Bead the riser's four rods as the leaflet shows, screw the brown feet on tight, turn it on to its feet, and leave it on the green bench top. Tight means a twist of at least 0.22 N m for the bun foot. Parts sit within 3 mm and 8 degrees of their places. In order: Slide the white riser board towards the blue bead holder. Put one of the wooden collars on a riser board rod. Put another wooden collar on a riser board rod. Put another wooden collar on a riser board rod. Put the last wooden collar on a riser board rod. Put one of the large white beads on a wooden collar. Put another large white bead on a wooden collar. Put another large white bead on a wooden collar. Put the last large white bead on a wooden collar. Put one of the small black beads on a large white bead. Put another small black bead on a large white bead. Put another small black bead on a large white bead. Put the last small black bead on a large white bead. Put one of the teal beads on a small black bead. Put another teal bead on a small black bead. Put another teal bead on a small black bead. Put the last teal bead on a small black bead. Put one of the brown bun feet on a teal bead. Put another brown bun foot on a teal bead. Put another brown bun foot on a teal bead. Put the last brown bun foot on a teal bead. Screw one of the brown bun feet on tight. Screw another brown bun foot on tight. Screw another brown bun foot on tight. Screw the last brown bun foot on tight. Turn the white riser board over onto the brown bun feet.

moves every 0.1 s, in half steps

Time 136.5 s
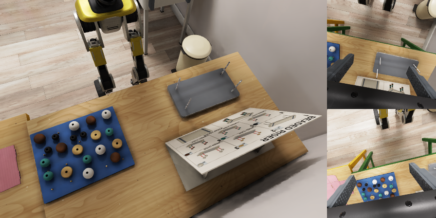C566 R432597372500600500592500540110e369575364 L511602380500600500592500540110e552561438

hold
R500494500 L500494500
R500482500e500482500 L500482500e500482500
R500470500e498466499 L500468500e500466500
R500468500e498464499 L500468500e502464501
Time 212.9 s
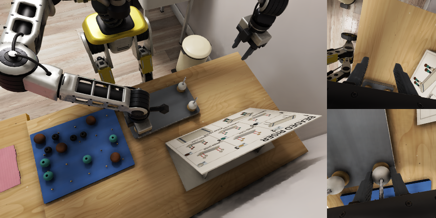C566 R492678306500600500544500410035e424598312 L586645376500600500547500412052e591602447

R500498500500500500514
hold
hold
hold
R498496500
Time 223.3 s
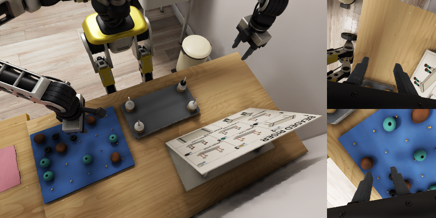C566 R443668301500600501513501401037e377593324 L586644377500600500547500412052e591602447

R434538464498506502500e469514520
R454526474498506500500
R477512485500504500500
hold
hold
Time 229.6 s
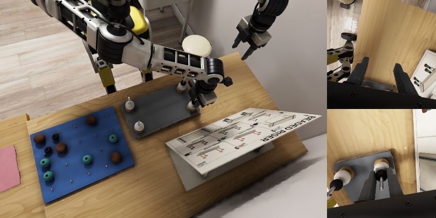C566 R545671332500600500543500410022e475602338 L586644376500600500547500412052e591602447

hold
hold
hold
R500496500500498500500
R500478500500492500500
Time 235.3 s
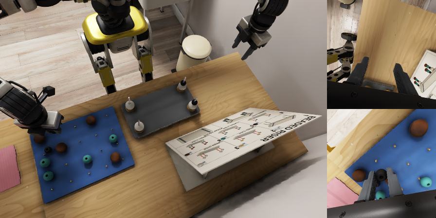C566 R422669298500600499600500493022e361600337 L586644377500600500547500412052e591602447

R585460542502546500500e539476461
R594474548500548500500e555476452
R596478551500550500500
R598478549500550498500
R598480549500550498500
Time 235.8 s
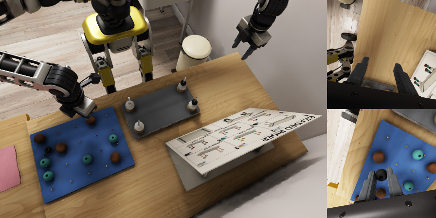C566 R448661311500600499586500450022e376594325 L586644377500600500547500412052e591602447

R596480549500550498500
R596478549500550498500
R596478549500550498500e599474467
R592480548500550500500
R576482538500544500500
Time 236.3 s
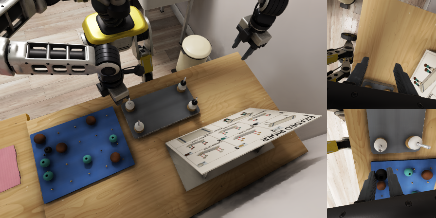C566 R474656324499600499554500416022e402588314 L586645376500600500547500412052e591601447

R552488527500534498500
R526494514500520498500
hold
hold
hold
hold
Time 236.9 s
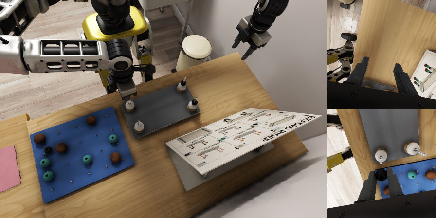C566 R479654327500600500544500410022e409587313 L586645376500600500547500412052e591601447

R510508502
R519516506
R515522505
R506528501
R500542500500500498500
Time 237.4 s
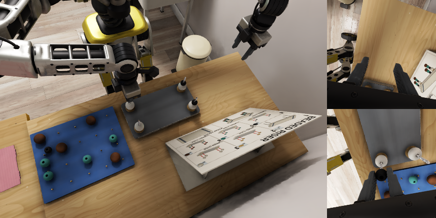C566 R482659328499600500544500410022e413589313 L586645377500600500547500412052e591601447

R500554500
R500554500
R500542500e511516498
R500522500
hold
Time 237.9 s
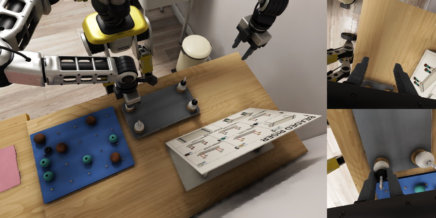C566 R482671328500600500544500410022e415594312 L586644376500600500547500412052e591601448

hold
hold
hold
R500500500500500500514
hold
hold
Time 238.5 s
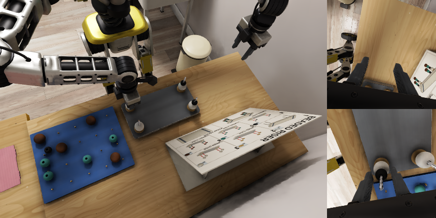C566 R482671328500600500544500410036e414594312 L586645376500600500547500412052e591601448

hold
R500496500
R498484498500498500500
R495472495500494500500
R473478482500492500500
R448492467500490500500
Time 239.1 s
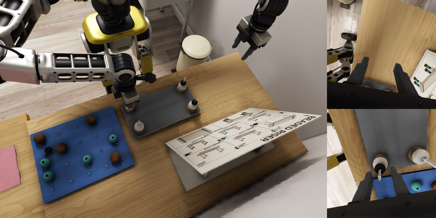C566 R479667326500600500547500412036e411592312 L586645377500600500547500412052e591601448

R426504454500490500500
R417508446500490500500
R414510443500490502500
R414510443500490502500
R414510443500490500500
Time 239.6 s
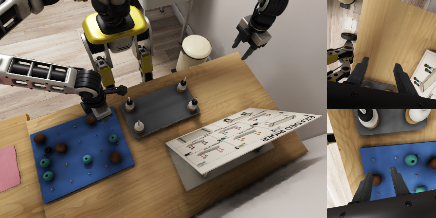C566 R457668312500600500555500417036e387595318 L586645376500600500547500412052e591601448

R411510445500490500500
R411510445500488502500e439504536
R414510443500488502500e452504533
R414510443500490500500e452508535
R412510443500490500500
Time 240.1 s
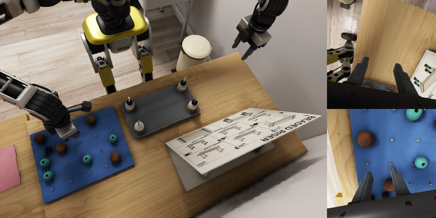C566 R433671296500600500564500423036e371597328 L586644376500600500547500412052e591602447

R414510443500490502500
R419510446500490502500
R435506458500490500500
R455504470500492500500
R477502485
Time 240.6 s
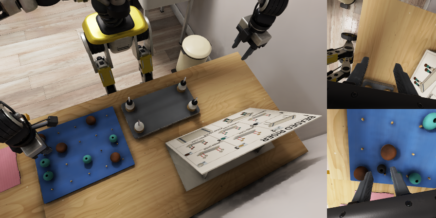C566 R413673284500600501570500429036e365599333 L586644377500600500547500412052e591601448

R493502494
hold
hold
R500510500
R500522502
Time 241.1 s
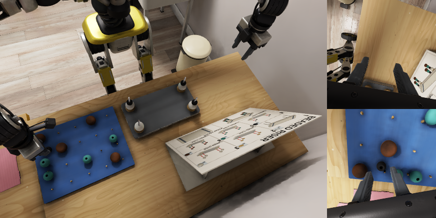C566 R412675283500600500570500429036e365599333 L586645377500600500547500412052e591601448

R500536502
R502546500498500500500
R502540500
R500526500
R500514500
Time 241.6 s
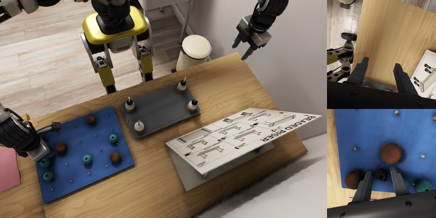C566 R412685283500600500570500429036e366602332 L586644376500600500547500412052e591601447

hold
R500500500
R500498500500500500481
hold
hold
R500500500
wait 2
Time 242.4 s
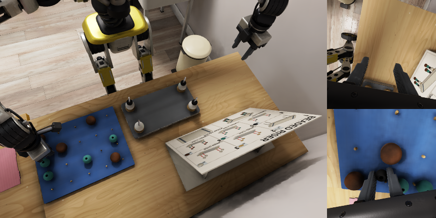C566 R412685283500600500570500429023e366602332 L586645376500600500547500412052e591601447

R500478500
R502454500
R517432506500504500500e496480507
R536420512500506500500e502478498
R565436520502510500500e517478485
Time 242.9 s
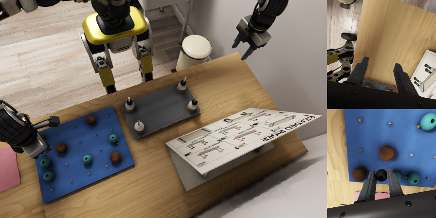C566 R416671284500600499569499427023e365598333 L586645377500600500547500412052e591602447

R589462525502512500500
R601476527502512500500
R602480529500512500500
R602482531500510500500
R602482529500510500500
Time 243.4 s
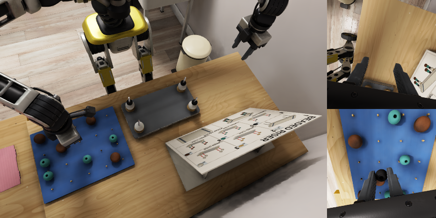C566 R443663292499600500560500420023e379594323 L586644377500600500547500412052e591602447

R602482529500512498500e575480464
R600482529500512498500e578478469
R600480529500512498500
R602482529500512500500
R602482529500512500500
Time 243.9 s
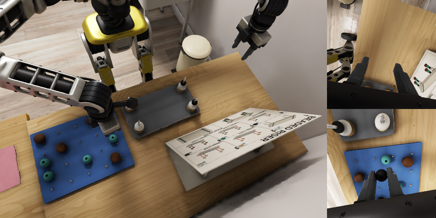C566 R471658300499600500551500414023e402589314 L586645376500600500547500412052e591601447

R597482526498512498500
R577486522500510498500
R554490517500508500500
R527496508
R508498502
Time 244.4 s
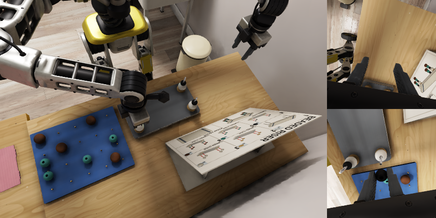C566 R489655305499600500543500410023e419588313 L586645377500600500547500412052e591601447

R500500500500500498500
hold
hold
R510506502
R517514506e522502501
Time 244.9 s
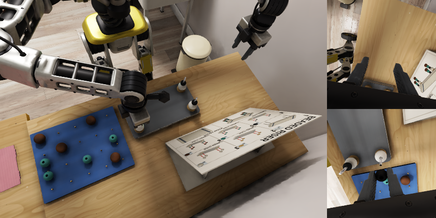C566 R490655306500600500543500410023e419588313 L586644376500600500547500412052e591601447

R515522505e520504500
R507528504
R500542500
R498554500
R500554500
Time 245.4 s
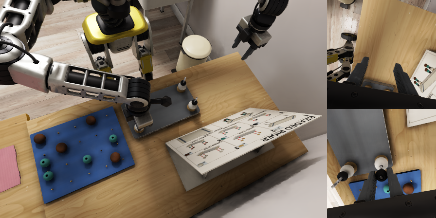C566 R492665306500600500543500410023e422592312 L586644376500600500547500412052e591602447

R500542500
R500522500
hold
R500500500
hold
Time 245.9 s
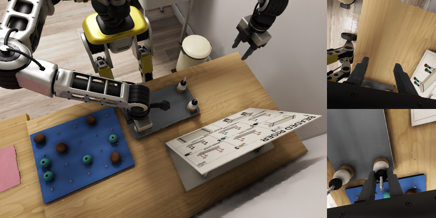C566 R492671306500600500543500410023e423595312 L586645376500600500547500412052e591602447

R500500500500500500514
hold
hold
hold
R500496500500504500500
R500482500500520500500
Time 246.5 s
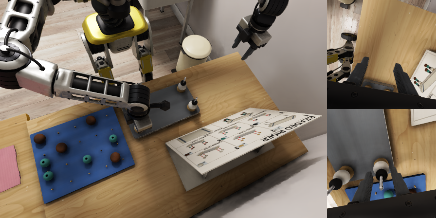C566 R492671306500600500542500409037e423595312 L586645376500600500547500412052e591602447

R493472496500540500506
R468486485500554500500
R442508474500564500500
R421522465500568500500e432498502
R412528459500566500500
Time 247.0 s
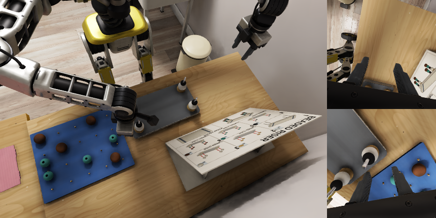C566 R480670301500600500492500400043e412593312 L586645376500600500547500412052e591602447

R425524466500558500500
R446520476500548500500
R472510488500528500500
hold
hold
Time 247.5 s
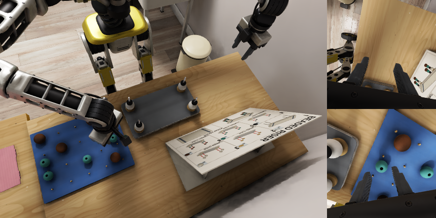C566 R468674296500600500457500410043e402595313 L586644377500600500547500412052e591602447

hold
R500510500
R500520500
R500536500
R502544500
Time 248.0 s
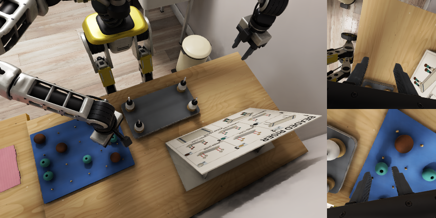C566 R468678296500600500458500409043e403597313 L586644377500600500547500412052e591602447

R500538500
R500526500
R500512500
R500504500
hold
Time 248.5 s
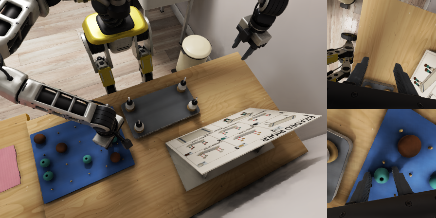C566 R468684296500600500458500409043e404600313 L586645376500600500547500412052e591602447

R500500500500500500481
hold
hold
hold
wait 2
R500478500
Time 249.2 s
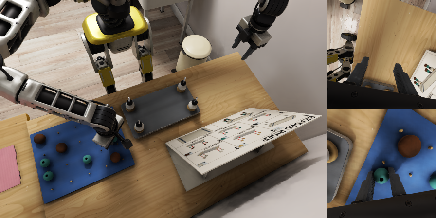C566 R468684296500600500458500409029e404600313 L586645376500600500547500412052e591602447

R502454500500498500500
R509428506500492500500e495462503
R517412516502484500500e501452504
R534414532502478500500
R553428548500474502500
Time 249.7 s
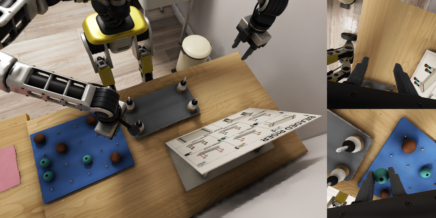C566 R474663301500600500470500405029e404590314 L586645377500600500547500412052e591602447

R565444559500472502500
R571456564500472500500
R572460564500474500500
R574464566502474500500
R576468567502474498500
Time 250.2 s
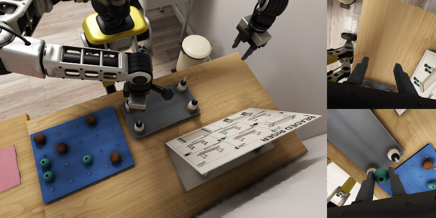C566 R494651318499600500496500400029e421584314 L586644376500600500547500412052e591602447

R576476569500472498500
R578486569500472500500e584486519
R579496570500474500500
R580506570500474498500
R577514571500472498500
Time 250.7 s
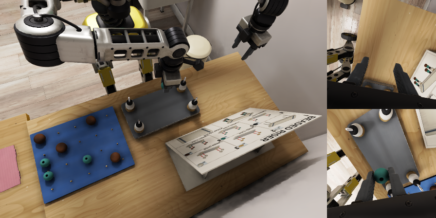C566 R515650338500600500522500402029e444583319 L586645377500600500547500412052e591602447

R578518569500472500500
R574520566500474500500
R558518553500476498500
R539512537500480498500
R521506519500490498500
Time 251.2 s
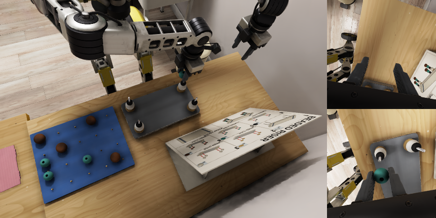C566 R531654352499600500543500410029e463587329 L586644376500600500547500412052e591602447

hold
hold
hold
hold
R510504502
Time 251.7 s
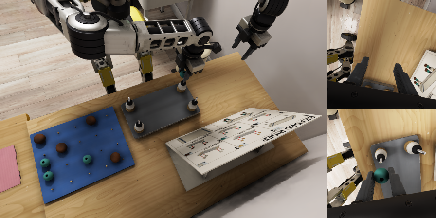C566 R532654352500600500543500410029e464588329 L586644376500600500547500412052e591602447

R519510506
R519518508
R511522504
R504528501
R500534500
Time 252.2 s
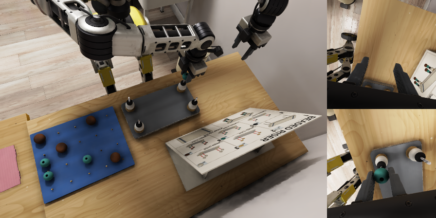C566 R535660353500600500543500410029e467591332 L586644376500600500547500412052e591602447

R500536500
R500530500
R500518500
hold
hold
hold
